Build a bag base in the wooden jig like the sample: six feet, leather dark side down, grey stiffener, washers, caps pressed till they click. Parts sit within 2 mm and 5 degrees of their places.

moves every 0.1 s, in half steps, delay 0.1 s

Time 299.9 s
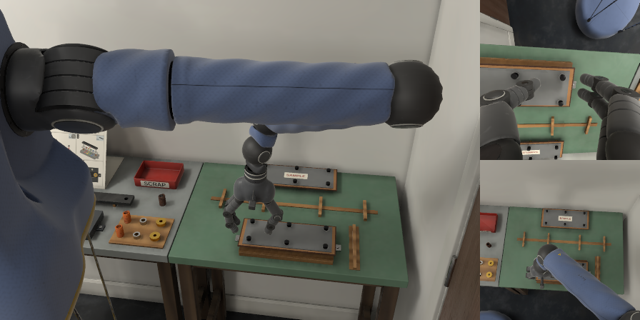C535 R496750524494600501401494516070t500453676i515546677m485546676e566611455

R443504508
R458506502
R476508500
R488510497
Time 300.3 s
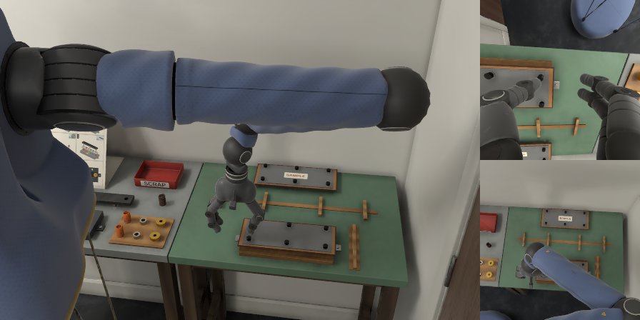C535 R487751525494600502401494516070t500453675i515546677m485546676e565615461

R496512498
R498512498
R498512498
R498518498
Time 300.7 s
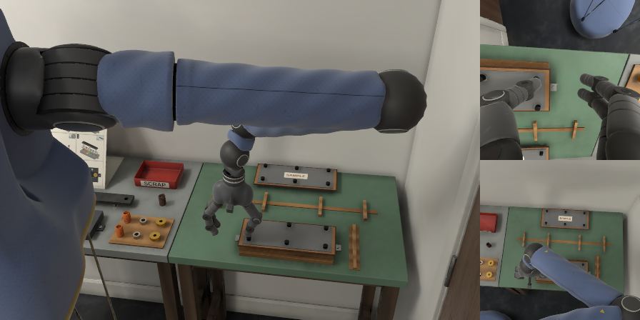C535 R486754525494600501401494516070t500453675i515546677m485546676e564617463

R498524498
R496530498
R496536498
R496536498t500499502
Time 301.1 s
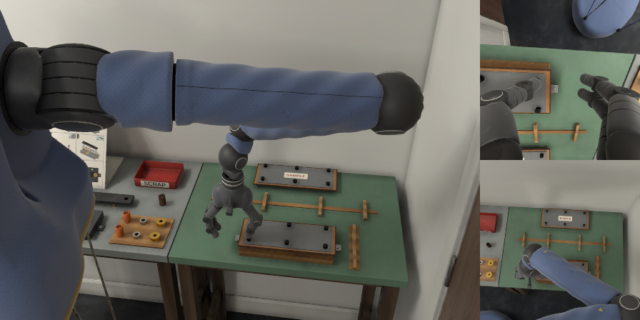C535 R486756525497600502401496516069t500454674i515546677m485546676e564619464

Rt500498503
Rt500497504
hold
R492524499t500495505
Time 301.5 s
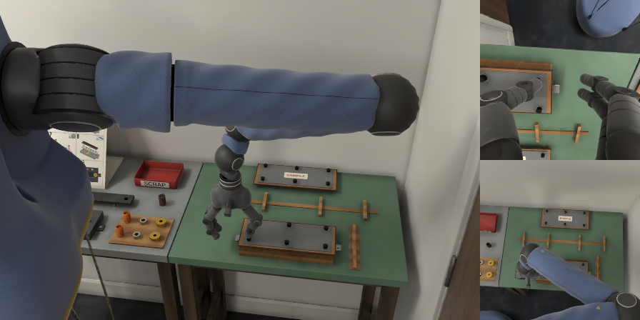C535 R486757525500600501401500516068t500456673i515546677m485546676e563621466

R488484499
R484448502t500494504
R491448509t500498501
R498470522t500502498
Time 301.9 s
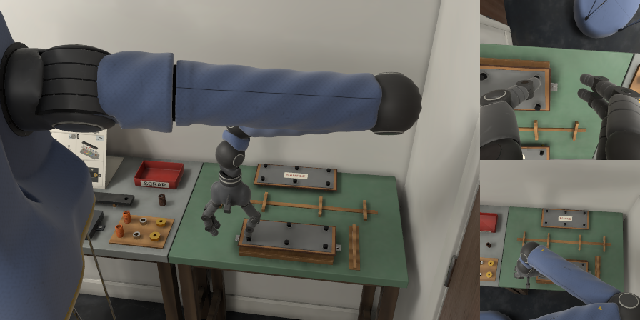C535 R485753526497600501401497516073t500451677i515546677m485546676e564619465

R507492544
R511500563
R513504567e495510531
R510508555e495506531
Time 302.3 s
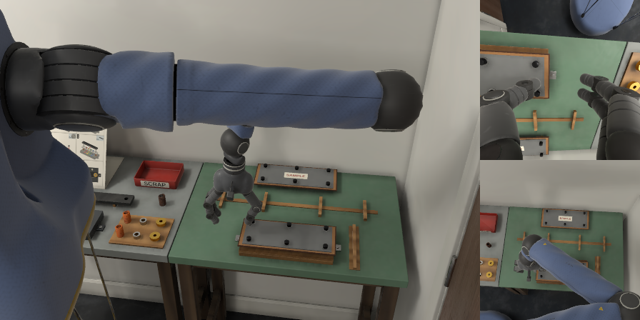C535 R486750535494600501401494516071t500453676i515546677m485546676e564619467

R508508537e496508519
R504508520
R501510506
R498510500
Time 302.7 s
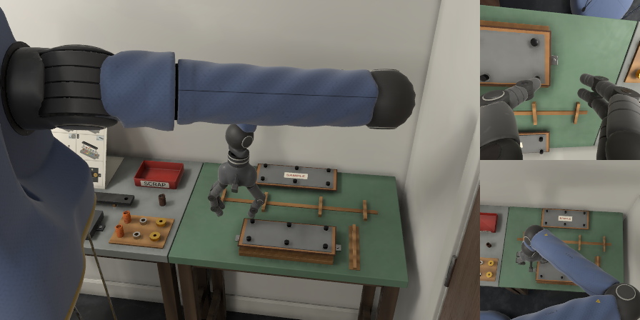C535 R489752544493600501401493516071t500453675i515546677m485546676e563621472

R498512498
R498512498
R498518498
R498524498
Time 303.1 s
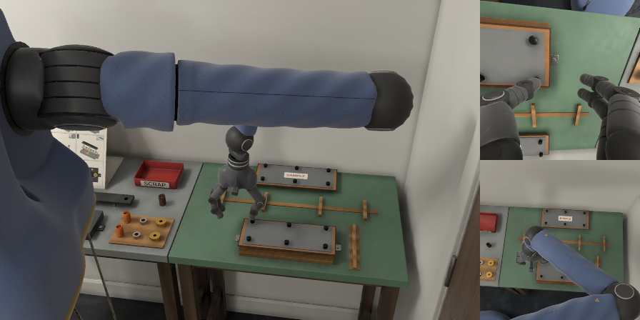C535 R489755544494600501401494516071t500453675i515546677m485546676e562622473

R496530498
R494536499
R494536499
Rt500498503
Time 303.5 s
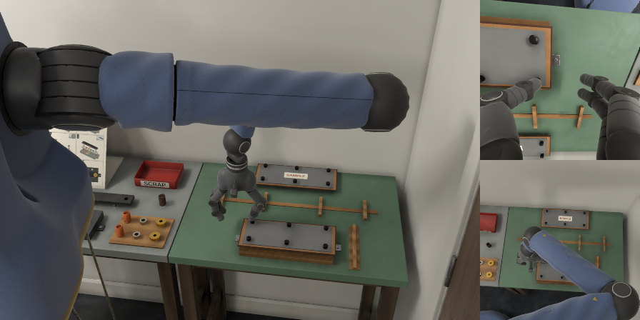C535 R489757544498600502401498516069t500454673i515546677m485546676e561624475

hold
Rt500497504
R494522499
R488484499t500495505
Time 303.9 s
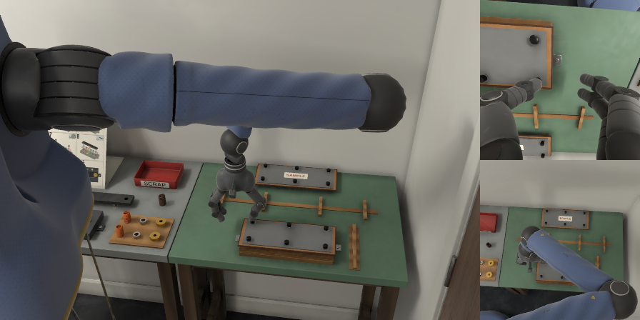C535 R489757544500600501401500516068t500455673i515546677m485546676e561625476

R488444497t500491506i500503502m500503502
R509434487t500485502i500512501m500512501
R533446472500500504500t500482499i500519501m500519501
R554458462500500500500t500478498i500524500m500524500
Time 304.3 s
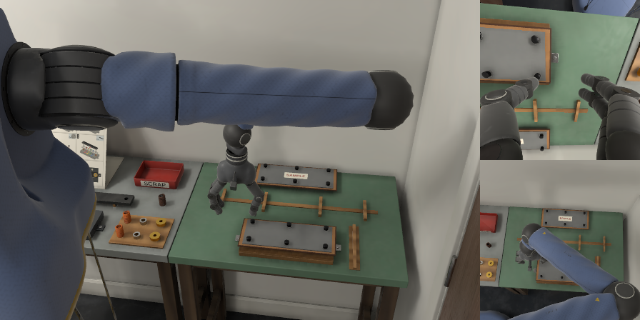C535 R489749544495600501401495516082t500446679i515550678m485550678e563621472

R570458459t500475498i500525500m500526500
R578456458500500498500t500475499i500521501m500522501
R580456459500500496500t500483499i500514500
R578456460t500493500i500510499m500509499
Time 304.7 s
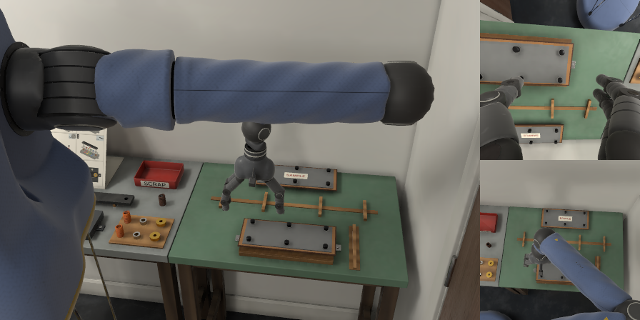C535 R504741536496600501401496516143t500415677i515581679m485581679e566609457

R576456460500500496500m500505499
R567460463
R553468468498500496500e499468450
R536478478e498484466
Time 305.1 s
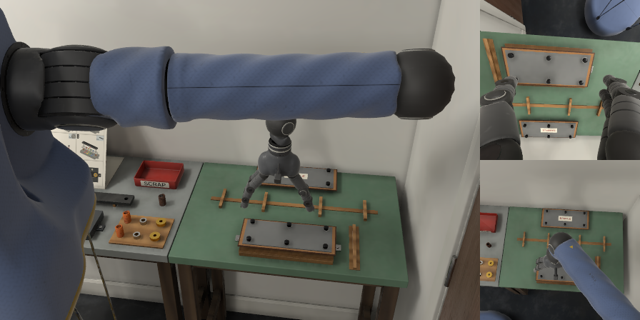C535 R520732528498600501401498516152t500408677i515590678m485590678e566597442

R521486488
R509492493500500498500
hold
hold
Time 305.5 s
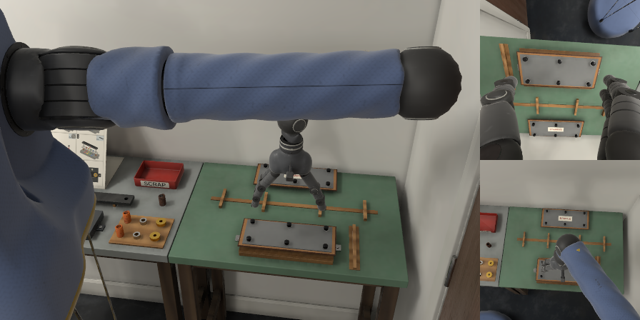C535 R526729525500600500401500516152t500408677i515590678m485591678e566594436

hold
hold
hold
hold
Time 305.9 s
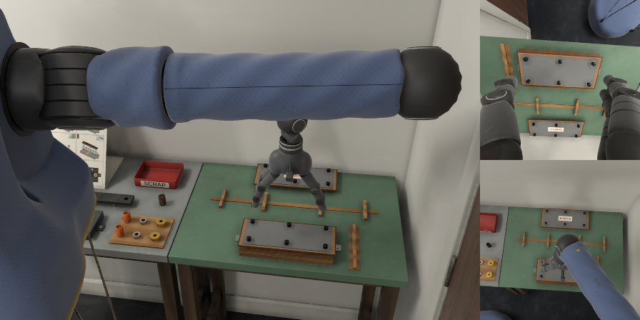C535 R526729525500600500401500516152t500408677i515590678m485591678e566594436

hold
hold
hold
hold
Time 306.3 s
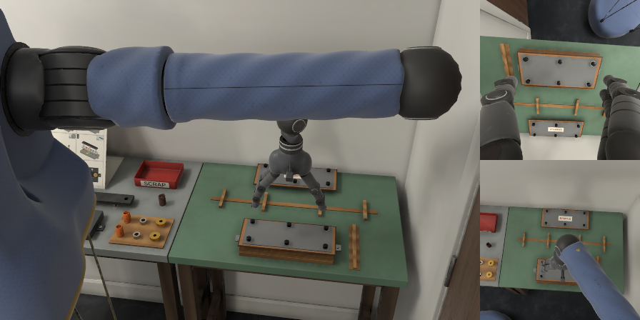C535 R526729525500600500401500516152t500408677i515590678m485591678e566594436

done
